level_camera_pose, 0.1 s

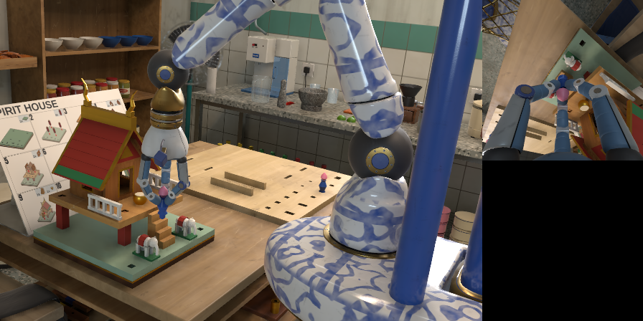R -122 395 965, -1 100 7, -89 -4 46, 9, tips 0 -13 146, 11 6 146, -10 6 146. Base. Camera 555, 2 30 95, 100 -8 0
R469599491499600507411496546009t500500500i500500500m500500500 B500500500

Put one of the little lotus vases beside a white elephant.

R461604483498600506411496546000t500508496i490493495m510494495
